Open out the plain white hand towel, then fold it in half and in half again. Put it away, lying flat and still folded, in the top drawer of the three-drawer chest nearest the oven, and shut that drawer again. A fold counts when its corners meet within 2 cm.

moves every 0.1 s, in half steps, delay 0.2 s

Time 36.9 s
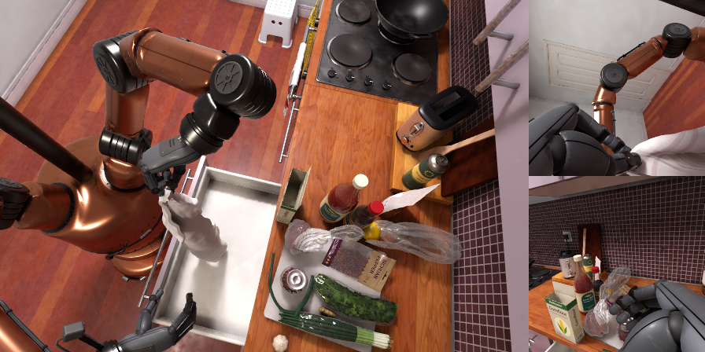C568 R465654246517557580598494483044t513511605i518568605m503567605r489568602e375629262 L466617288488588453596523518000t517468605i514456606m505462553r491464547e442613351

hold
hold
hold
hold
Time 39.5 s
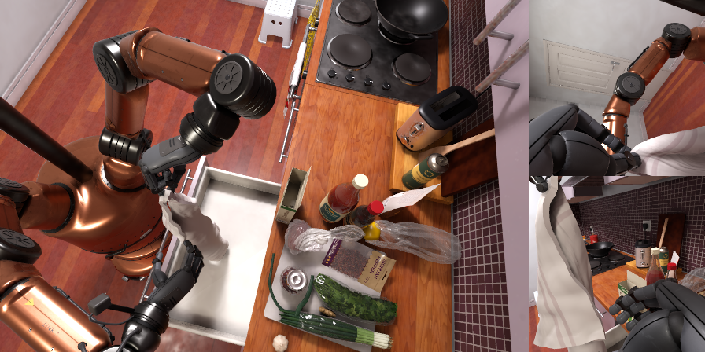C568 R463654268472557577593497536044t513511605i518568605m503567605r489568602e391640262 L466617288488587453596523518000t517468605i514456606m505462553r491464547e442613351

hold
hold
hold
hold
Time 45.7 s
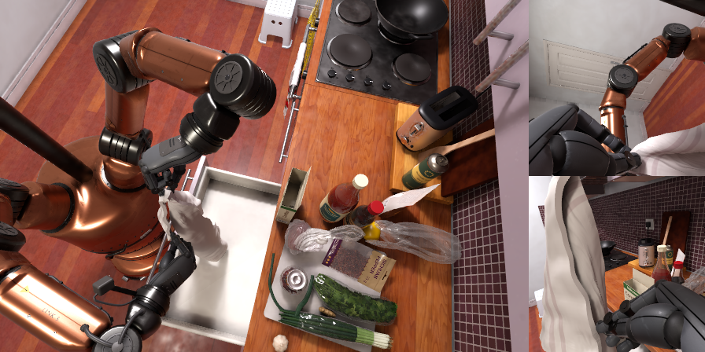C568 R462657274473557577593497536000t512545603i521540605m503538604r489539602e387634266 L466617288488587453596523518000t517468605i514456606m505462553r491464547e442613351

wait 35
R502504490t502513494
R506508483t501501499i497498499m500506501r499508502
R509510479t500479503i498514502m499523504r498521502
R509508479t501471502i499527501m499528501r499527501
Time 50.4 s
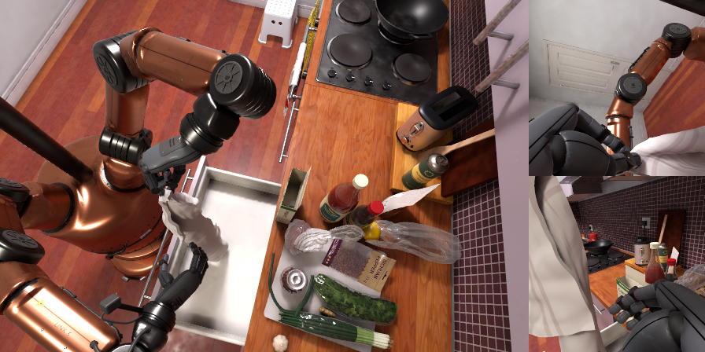C568 R465660268472557577593497536045t513510605i518568605m503568605r490569602e392641262 L466617288488587453596523518000t517468605i514456606m505462553r491464547e442613351

hold
hold
hold
hold
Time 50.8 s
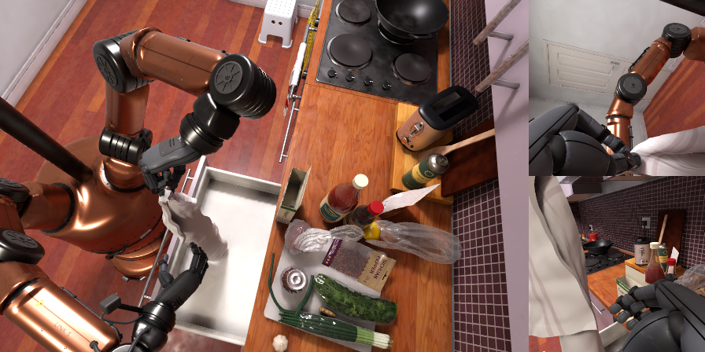C568 R465660268472557577593497536045t513510604i518568605m503568605r490569602e392641262 L466617288488587453596523518000t517468605i514456606m505462553r491464547e442613351

hold
hold
hold
hold
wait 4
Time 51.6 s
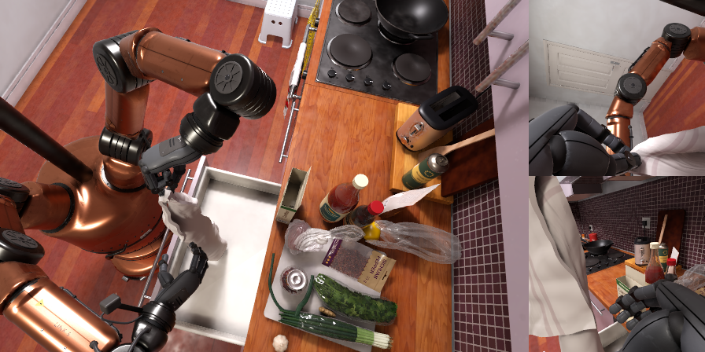C568 R465660268472557577593497536045t513510604i518568605m503568605r490569602e391641262 L466617288488587453596523518000t517468605i514456606m505462553r491464547e442613351

hold
hold
hold
hold
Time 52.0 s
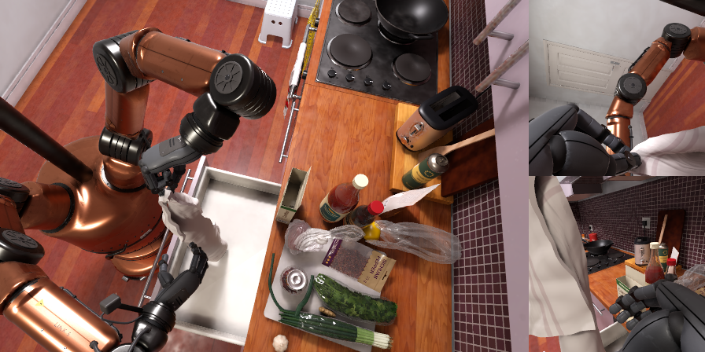C568 R465660268472557577593497536045t513510604i518568605m503568605r490569602e392641262 L466617288488587453596523518000t517468605i514456606m505462553r491464547e442613351

hold
hold
hold
hold
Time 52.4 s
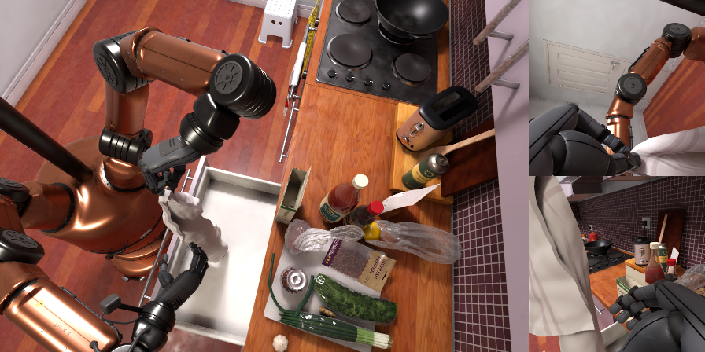C568 R465660268472557577593497536045t513510604i518568605m504568605r490569602e392641262 L466617288488587453596523518000t517468605i514456606m505462553r491464547e442613351

hold
hold
hold
hold
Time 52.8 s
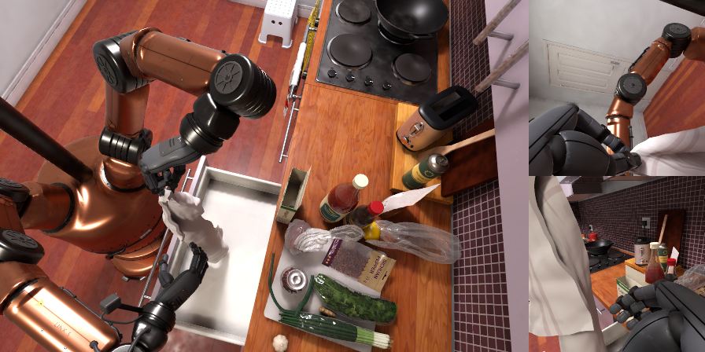C568 R465660268472557577593497536045t513510604i518568605m503568605r490569602e392641262 L466617288488587453596523518000t517468605i514456606m505462553r491464547e442613351

R498496516
R497494532
R495498538
R492506535
R491512531
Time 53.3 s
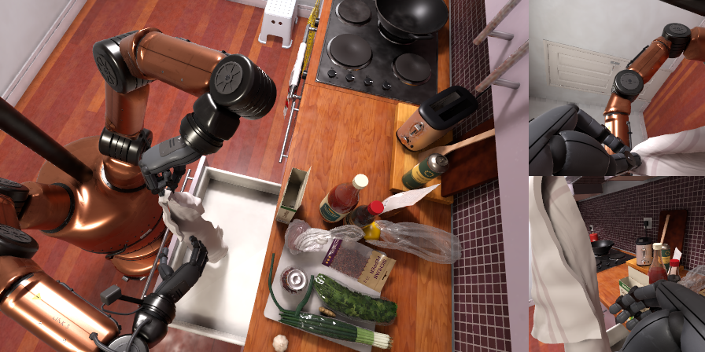C568 R465659271473557577593497536045t513510604i518568605m504568605r490569602e390638264 L466617288488587453596523518000t517468605i514456606m505462553r491464547e442613351

R492516527
R494510515
R497502505
hold
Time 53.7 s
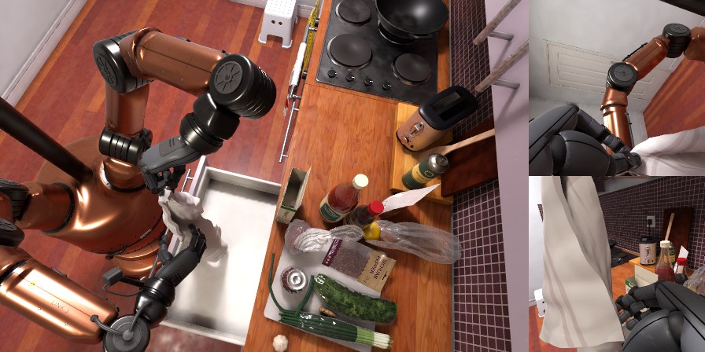C568 R463662278473557577593497536045t513510604i518568605m504568605r490569602e387633268 L466617288488587453596523518000t517468605i514456606m505462553r491464547e442613351

hold
hold
hold
R500500500
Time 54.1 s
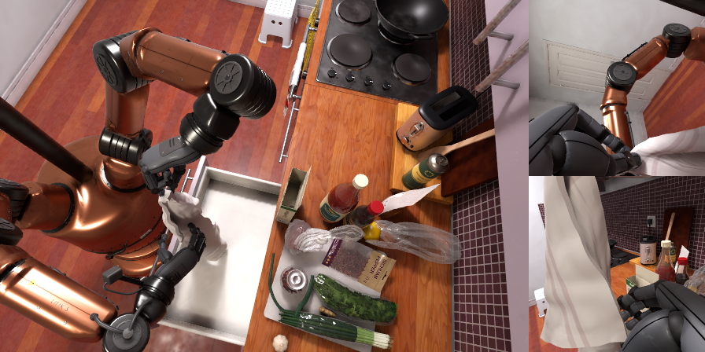C568 R463662278473557577593497536045t513510604i518568605m504568605r490569602e386632268 L466617288488587453596523518000t517468605i514456606m505462553r491464547e442613351

hold
hold
hold
hold
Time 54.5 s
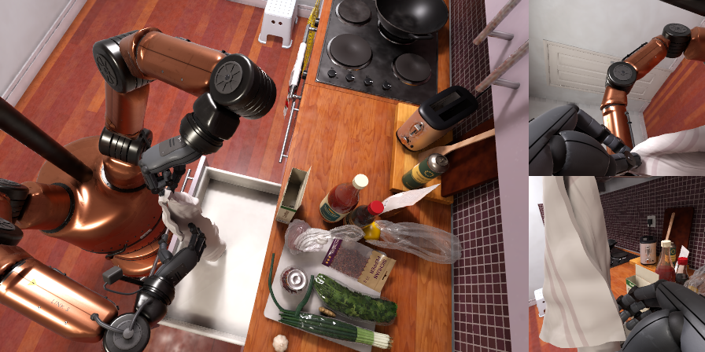C568 R463662278473557577593497536045t513510604i518568605m504568605r490569602e386632268 L466617288488587453596523518000t517468605i514456606m505462553r491464547e442613351

hold
hold
Rt500506500i500495500m500495500r500495500
hold
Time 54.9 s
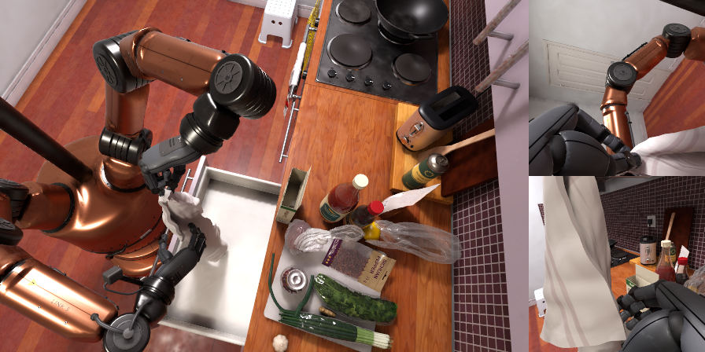C568 R463662278473557577593497536045t513510604i518568605m504568605r490569602e386632268 L466617288488587453596523518000t517468605i514456606m505462553r491464547e442613351

Ri500495500m500495500r500495500
Rt500504500i500496500m500495500r500495500
Rt500504500i500496500m500495500r500495500
Rt500504500i500496500m500495500r500496500
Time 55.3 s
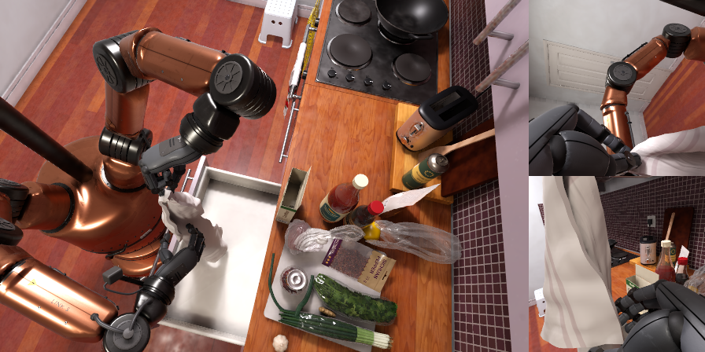C568 R463662278473557577593497536035t513516605i518563605m504563605r490564602e386632268 L466617288488587453596523518000t517468605i514456606m505462553r491464547e442613351

Rt500504500i500496500m500495500r500496500
Rt500504500i500496500m500495500r500496500
Rt500504500i500496500m500495500r500496500
Rt500505500i500496500m500495500r500496500
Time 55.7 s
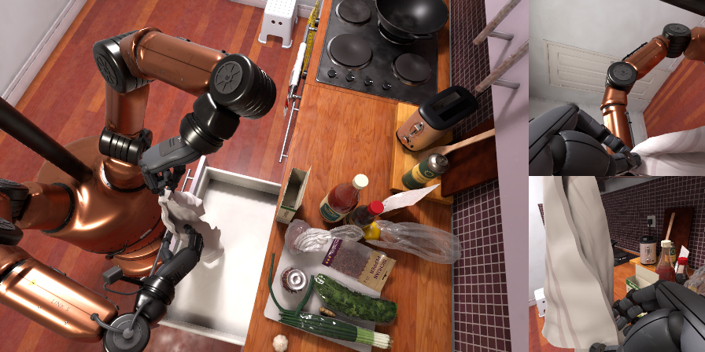C568 R463662278473557577593497536025t513520605i518558605m504557605r490558602e386632268 L466617288488587453596523518000t517468605i514456606m505462553r491464547e442613351

Rt500505500i500496500m500495500r500496500
Rt499504500i500496500m500495500r500496500
Rt499505500i500496500m500495500r500496500
Rt500505500i500496500m500495500r500496500
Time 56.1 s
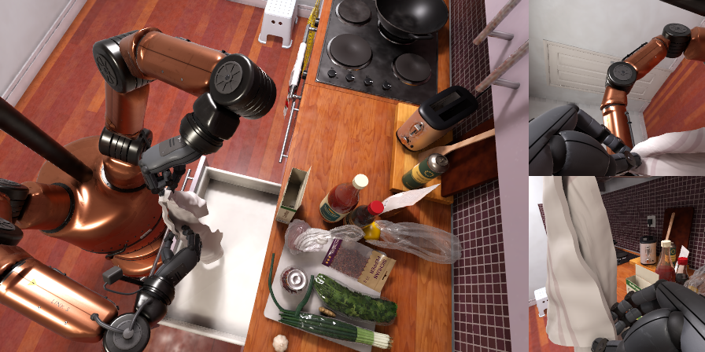C568 R463662278473557577593497536014t513525605i518553605m504550605r490553602e386632268 L466617288488587453596523518000t517468605i514456606m505462553r491464547e442613351

Rt500505500i500495500m500495500r500496500
Rt500505500i500495500m500495500r500496500
Rt500505500i500495500m500495500r500496500
Rt500506500i500495500m500494500r500496500
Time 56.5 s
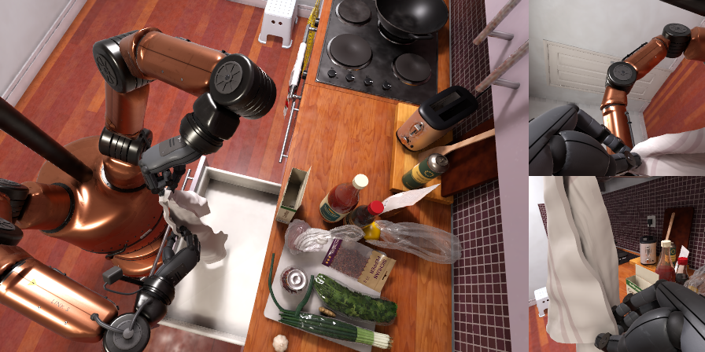C568 R463662278473557577593497536004t513530605i518549605m504545605r490549602e386632268 L466617288488587453596523518000t517468605i514456606m505462553r491464547e442613351

Rt500507499i500494499r500496500
Rt500508499i500494499r500495500
Rt500504498i499493498r500495500
Rt500509498i499496499m500495498r500495500
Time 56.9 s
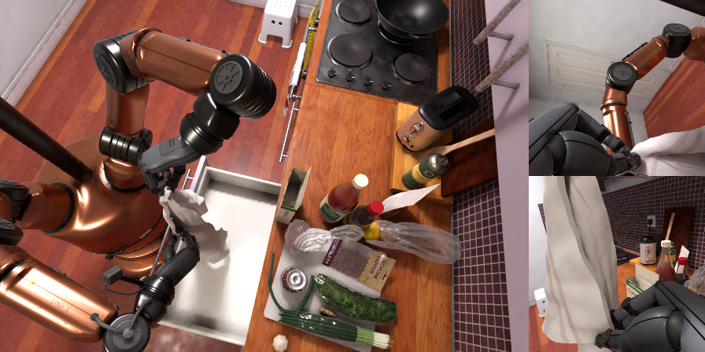C568 R463662278473557577593497536000t513532606i518545606m503542607r490544602e386632268 L466617288488587453596523518000t517468605i514456606m505462553r491464547e442613351

Rt501516495i499493497m501493496
Rt502523492i499490496m501492496
Rt502525491i498488495m501492495
Ri498488495
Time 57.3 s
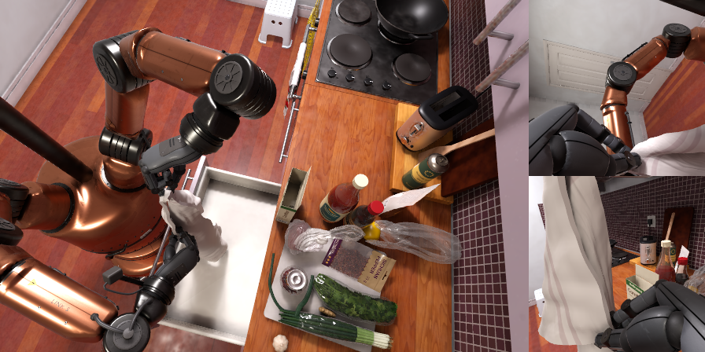C568 R463662278473557577593497536000t513532606i518544606m503541607r490538602e386632268 L466617288488587453596523518000t517468605i514456606m505462553r491464547e442613351

hold
hold
hold
hold
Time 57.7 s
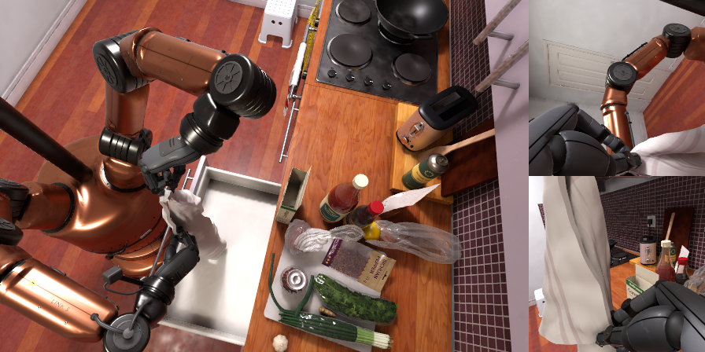C568 R463662278473557577593497536000t513533606i518545606m503541607r490538602e386632268 L466617288488587453596523518000t517468605i514456606m505462553r491464547e442613351

hold
hold
hold
hold
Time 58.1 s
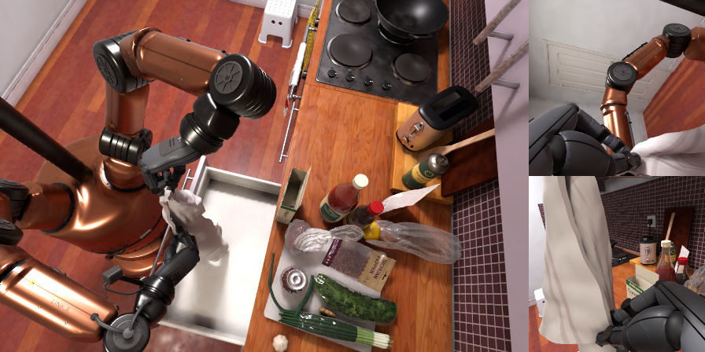C568 R463662278473557577593497536000t513534606i518545606m503541607r490538602e386632268 L466617288488587453596523518000t517468605i514456606m505462553r491464547e442613351

hold
hold
hold
hold
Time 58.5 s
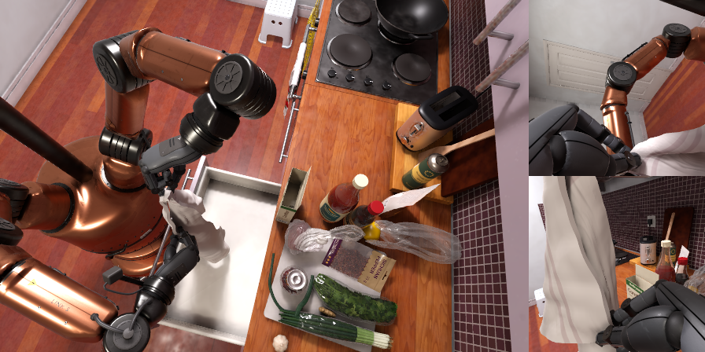C568 R463662278473557577593497536000t513534606i518545606m503541607r490538602e386632268 L466617288488587453596523518000t517468605i514456606m505462553r491464547e442613351

hold
hold
hold
hold
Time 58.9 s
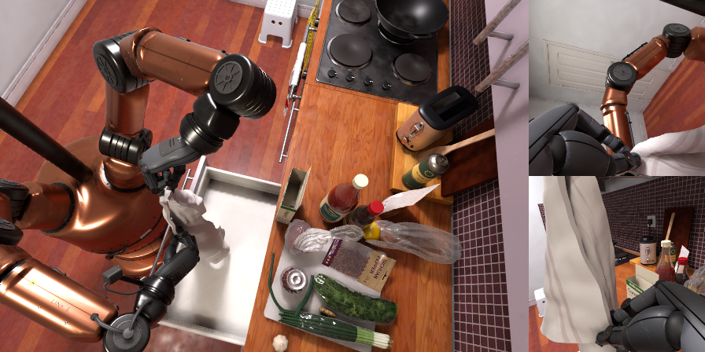C568 R463662278473557577593497536000t513534606i518545606m503541607r490538602e386632268 L466617288488587453596523518000t517468605i514456606m505462553r491464547e442613351

hold
hold
hold
hold
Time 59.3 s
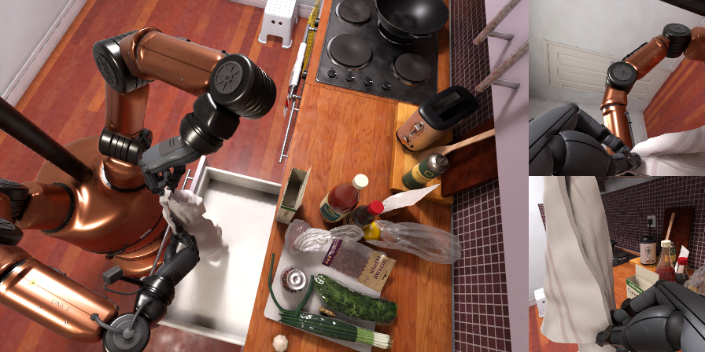C568 R463662278473557577593497536000t513534606i518545606m503541607r490538602e386632268 L466617288488587453596523518000t517468605i514456606m505462553r491464547e442613351

hold
hold
hold
hold
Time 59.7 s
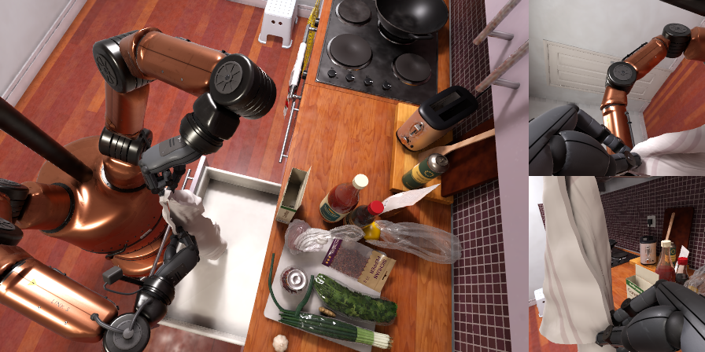C568 R463662278473557577593497536000t513534606i518545606m503541607r490538602e386632268 L466617288488587453596523518000t517468605i514456606m505462553r491464547e442613351

R501494496499502498500 L502498500501492502500
R500488490495506497500 L504498501503482507500
R502482484491512494500 L506498501502474509500
R502478482490514491500 L507498504503468507500
R503478480488514491500 L507496504504464509500
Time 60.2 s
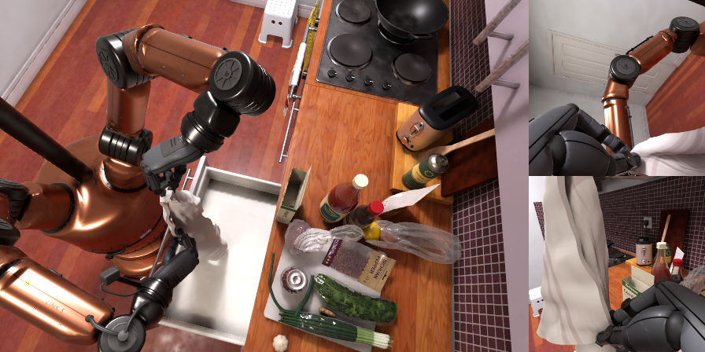C568 R463660277476560576594496533000t513534606i518545606m503541607r490538602e386632268 L467617288489588453593526527000t517468605i514456606m505462553r491464547e443613354

R503478480487514493500 L508496502504464509500
R504478481489514493500 L508498502504466509500
R503478478489514493500 L508498502504466509500
R503478480488514491500 L508496502502464509500
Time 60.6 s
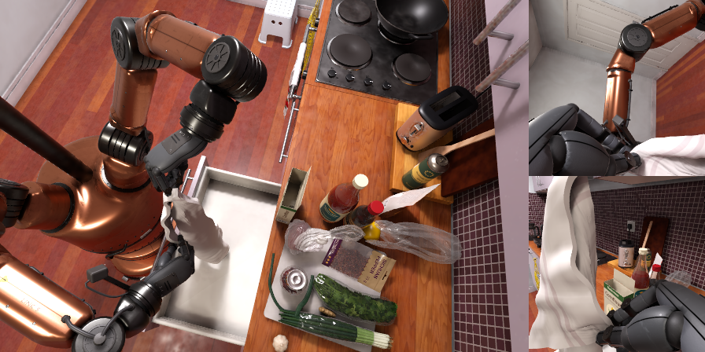C568 R464656273487567573597493524000t513534606i518545606m503541607r490538602e381628269 L469617289495589454583530548000t517468605i514456606m505462553r491464547e445616365

R503478480488514491500 L508496502502464509500
R503478480489514493500 L507496504504466509500
R504478481489514493500 L508498502504466509500
R504478481488514491500 L508498500503464507500
